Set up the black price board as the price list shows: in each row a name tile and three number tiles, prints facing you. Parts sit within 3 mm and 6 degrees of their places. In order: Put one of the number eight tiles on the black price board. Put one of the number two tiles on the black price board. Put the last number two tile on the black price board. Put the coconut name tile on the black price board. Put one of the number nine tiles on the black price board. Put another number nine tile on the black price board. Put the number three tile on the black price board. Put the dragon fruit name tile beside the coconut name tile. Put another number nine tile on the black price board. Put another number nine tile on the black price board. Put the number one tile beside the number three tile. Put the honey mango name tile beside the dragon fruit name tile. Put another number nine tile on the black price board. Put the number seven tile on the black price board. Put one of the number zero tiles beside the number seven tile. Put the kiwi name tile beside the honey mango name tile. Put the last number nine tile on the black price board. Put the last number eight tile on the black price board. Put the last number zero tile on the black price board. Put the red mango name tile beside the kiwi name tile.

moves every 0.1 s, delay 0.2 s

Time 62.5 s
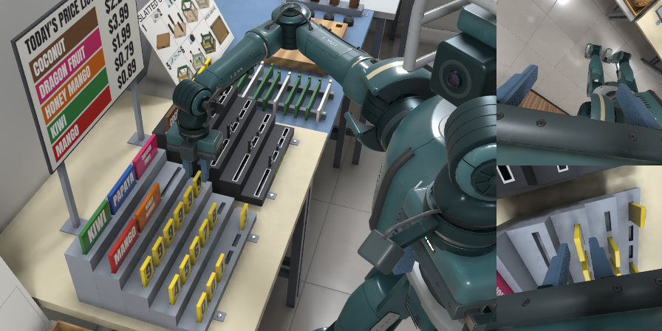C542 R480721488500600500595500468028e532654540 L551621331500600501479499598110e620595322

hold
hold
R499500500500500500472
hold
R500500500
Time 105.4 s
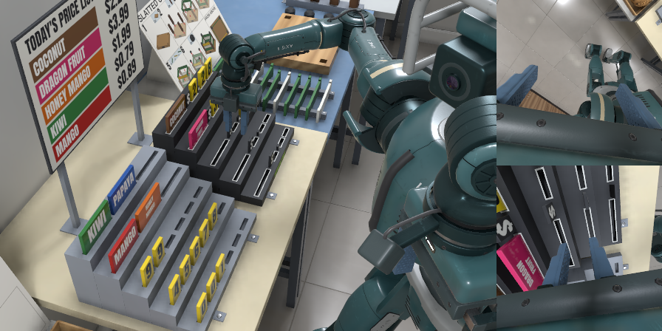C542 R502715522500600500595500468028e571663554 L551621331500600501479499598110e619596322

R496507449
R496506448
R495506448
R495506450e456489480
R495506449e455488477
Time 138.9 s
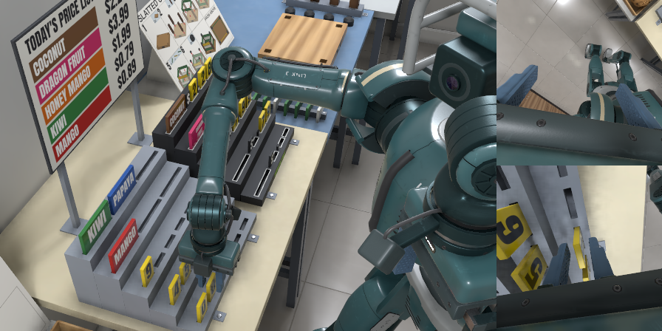C542 R490741430500600500595500468028e501657498 L551621331500600501479499598110e619596322

hold
hold
hold
hold
R500498500
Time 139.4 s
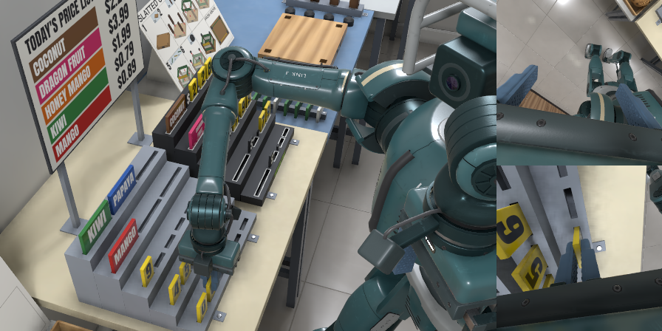C542 R490740430500600500595500468007e501656498 L551621331500600501479499598110e619596322

R500489500
R500479503
R503476516
R506478530
R509482542e519487541
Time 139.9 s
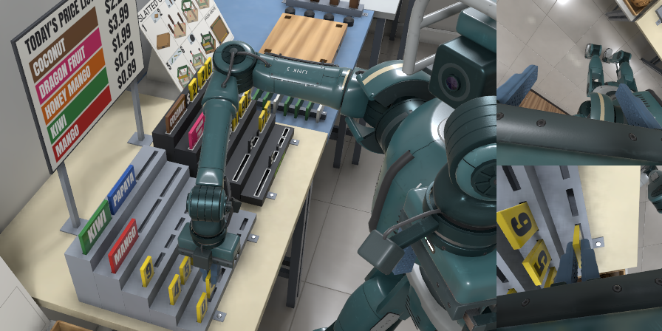C542 R490734431500600500595500468007e502654499 L551621331500600501479499598110e619596322

R511486547e524490545
R511487549e529495547
R510488550e533498545
R510489550
R510488549
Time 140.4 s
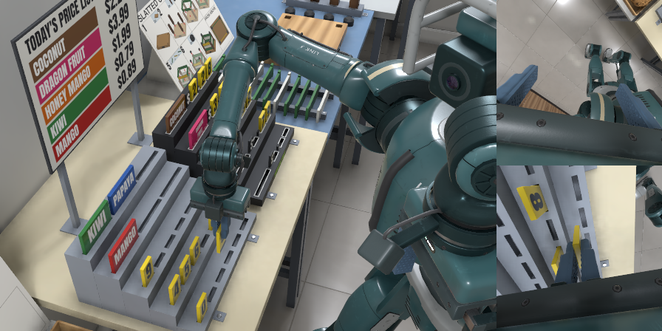C542 R495725455500600500595500468007e513649521 L551621331500600501479499598110e619596322

R511488550
R511488549
R510488549
R509488550
R509488550
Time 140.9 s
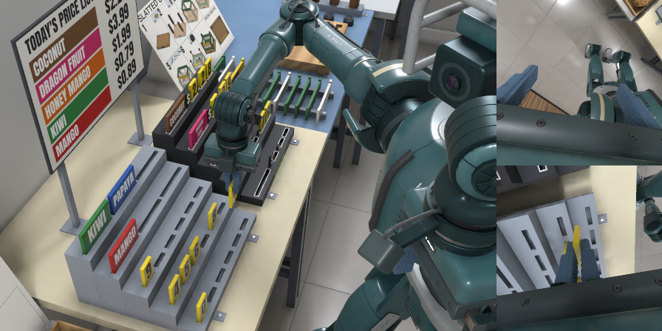C542 R501719482500600500595500468007e537652543 L551621331500600501479499598110e619596322

R510488550
R510488549
R509488550e541521505
R509488551e538522502
R509488551
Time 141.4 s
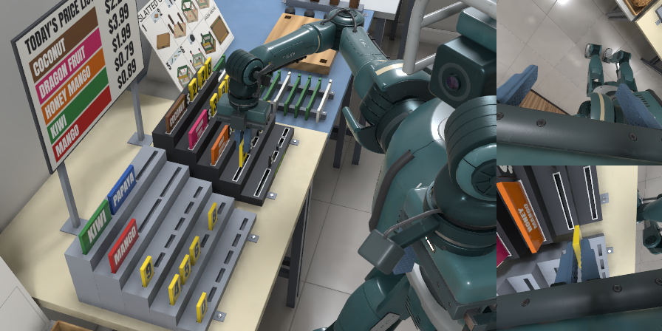C542 R507712509500600500595500468007e564663553 L551621331500600501479499598110e619596322

R510491550
R510496549e526499499
R508506543e522493499
R506518535e519495499
R503530521e513498499
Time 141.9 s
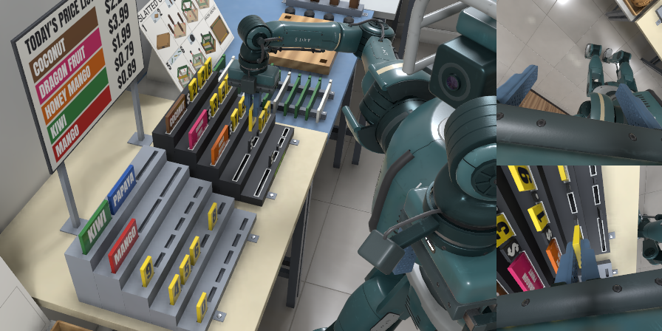C542 R513708535500600499595499468007e582670553 L551621331500600501479499598110e619596322

R502535508e508501499
R500531501e502502499
R500523500
R500513500
hold
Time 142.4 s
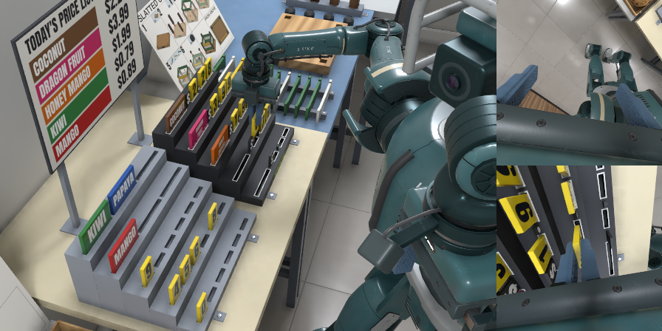C542 R514724543501600500595499468007e588669552 L551620331500600501479499598110e619596322

hold
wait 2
R500502499
R500504499
R500508500
R500511500
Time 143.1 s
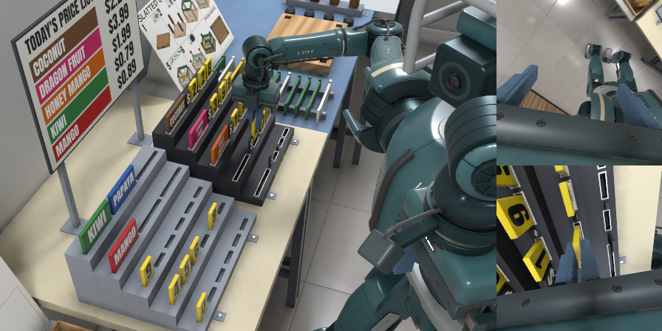C542 R514726543500600500595500468007e588669552 L551621331500600501479499598110e619596322

R500512500
R500511500
R500507500
hold
hold
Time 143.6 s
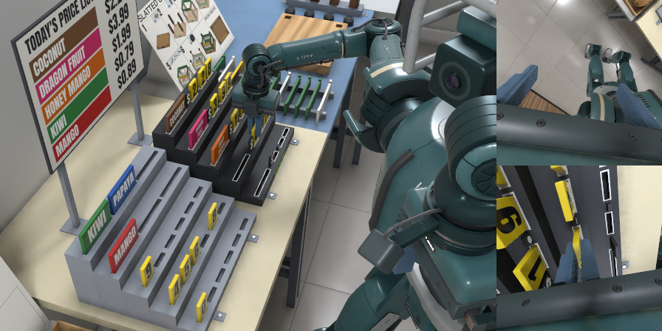C542 R514732543500600500595500468007e588668553 L551621331500600501479499598110e619596322

R500500500500500500521
hold
R500499500
R500496500
R500487500
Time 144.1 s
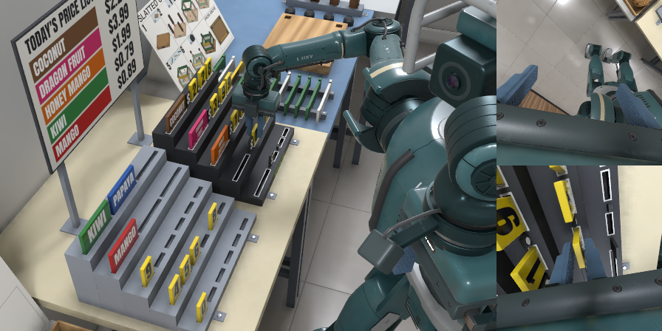C542 R514732543500600500595500468021e588668553 L551621331500600501479499598110e619596322

R498478498e500502500
R492470490e490502501
R484466479
R475472468
R469482460
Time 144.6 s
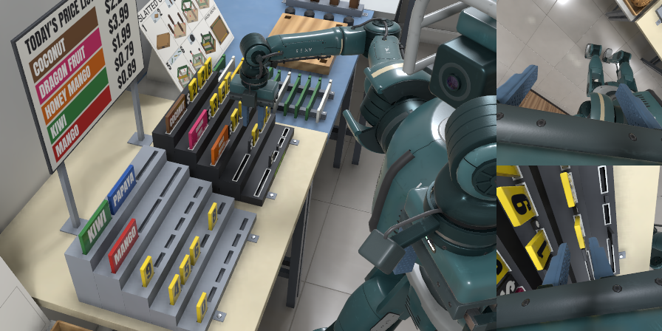C542 R512721540500600500595500468028e587669553 L551621331500600501479499598110e619596322

R467487457
R467488457
R467488457
R467489456
R467489457
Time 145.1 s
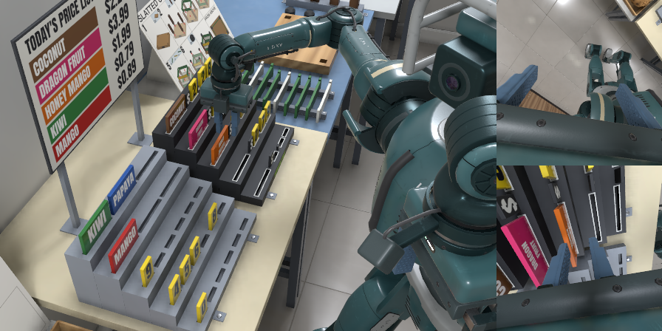C542 R495712518501600500595499468028e564661553 L551621331500600501479499598110e619596322

R467489458e454481480
R467488457
R466487457
R467489457
R466489457
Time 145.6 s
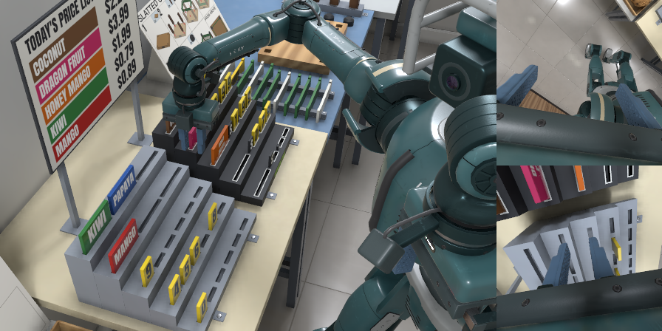C542 R477705495501600500595499468028e537651543 L551621331500600501479499598110e619596322

R467489458
R467488457
R467488457
R467489458e472490453
R466488457
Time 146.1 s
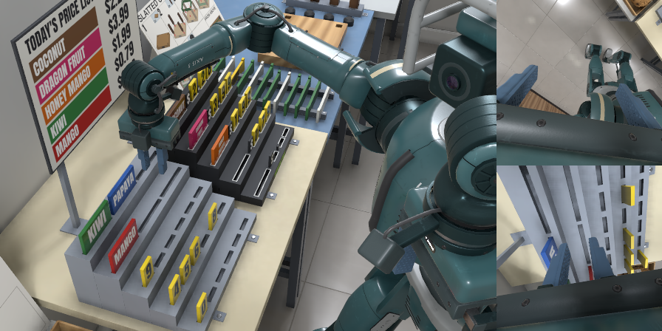C542 R459699471501600500595499468028e516645523 L551621331500600501479499598110e619596322

R466489457
R467494457
R467500459500500501500
R475514470
R484525480
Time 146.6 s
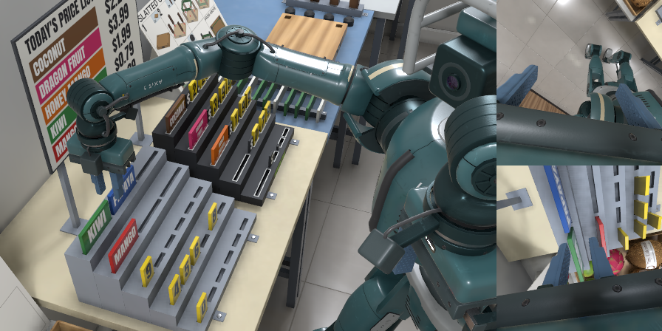C542 R441694447501600500595498468028e502643494 L551621331500600501479499598110e619596322

R492528492
R497524498
R500514501
hold
hold
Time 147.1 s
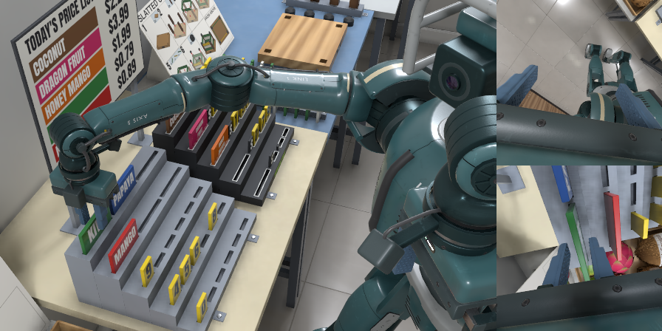C542 R435706440501600500595499468028e499650478 L551621331500600501479499598110e619596322

hold
hold
R500500500500500500472
hold
hold
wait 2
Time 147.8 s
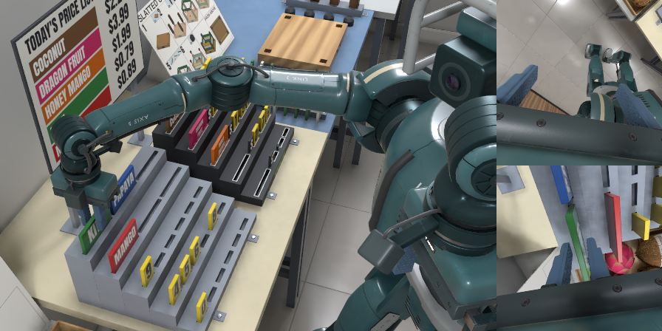C542 R435706440501600500595499468017e499650479 L551621331500600501479499598110e619596322

hold
R500498500
R500489500
R499477500
R499464500
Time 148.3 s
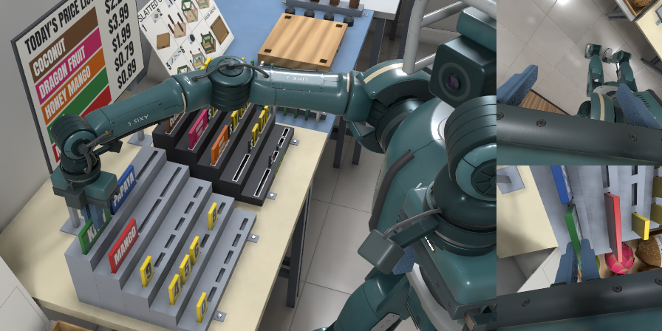C542 R435705440501600500595499468007e499650479 L551621331500600501479499598110e619596322

R501456501
R507458507
R514467515
R523483527
R531498534
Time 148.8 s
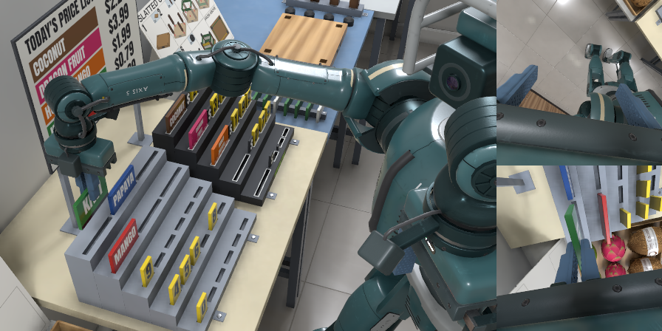C542 R437686442500600500595500468007e500641478 L551621330500600501479499598110e619596322

R534508537
R534513537e520502555
R534516538e523503551
R535516538
R534515537
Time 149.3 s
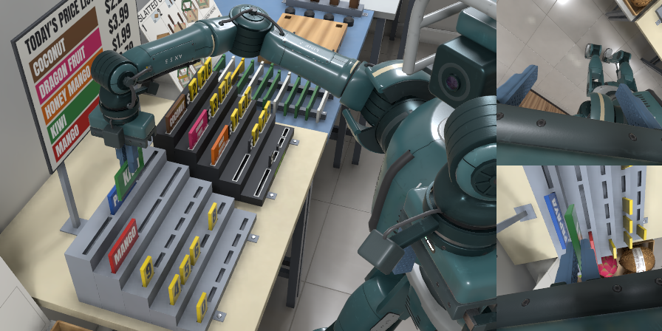C542 R453687461500600500595500468007e508639507 L551621331500600501479499598110e619596322

R534515537
R534515536
R533515537
R534515537
R533515536
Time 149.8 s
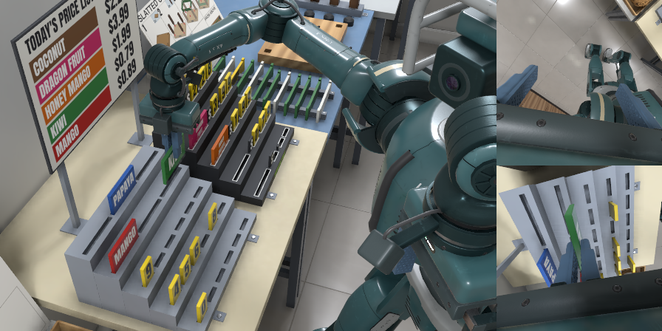C542 R472695481500600500595500468007e523644531 L551621331500600501479499598110e619596322

R533514536
R534515537
R533515537
R533517536
R531521535
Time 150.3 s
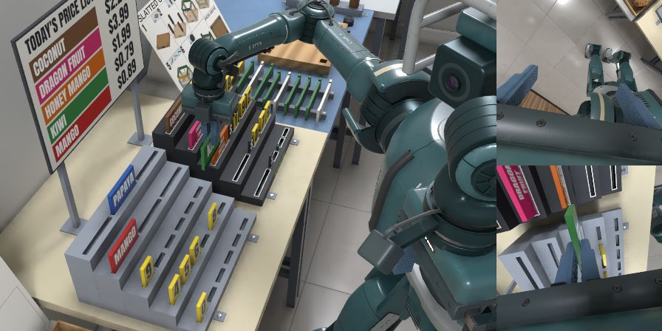C542 R490703501500600500595500468007e545654548 L551621331500600501479499598110e619596322

R528526531
R521531523e532515503
R513534514e519509501
R505529506e508504500
R502522502e502501500
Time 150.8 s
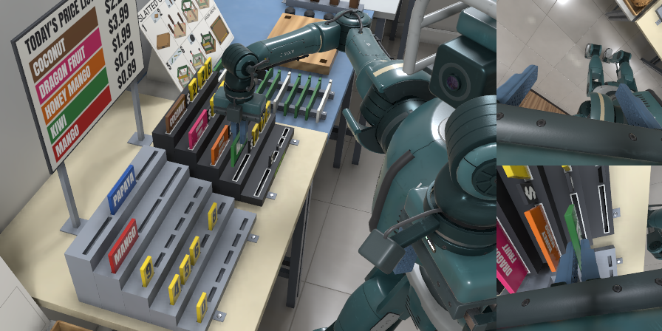C542 R505717517500600500595500467007e569664554 L551621331500600501479499598110e619596322

R500512500e500500500
Re499498500
hold
hold
R500501500
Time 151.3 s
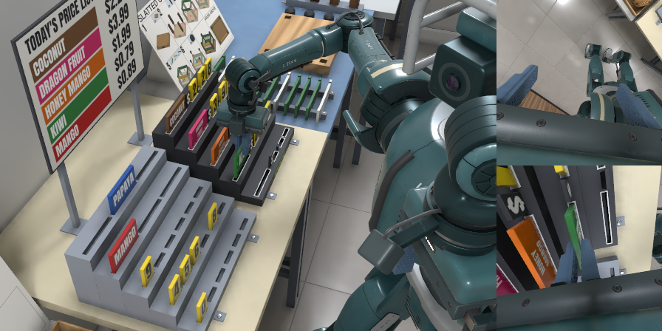C542 R506726518500600500595500468007e571664554 L551621331500600501479499598110e619596322

R500504500
R500508501
R500511501
R500512500
R500511500
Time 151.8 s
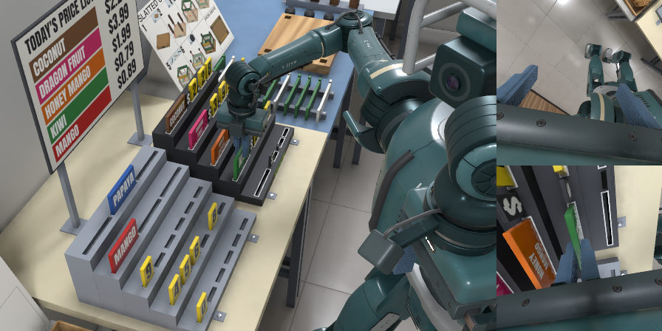C542 R505728518500600500595500468007e571664554 L551621331500600501479499598110e619596322

R500507500
hold
hold
R500500500500500500521
R500499500
R500498500
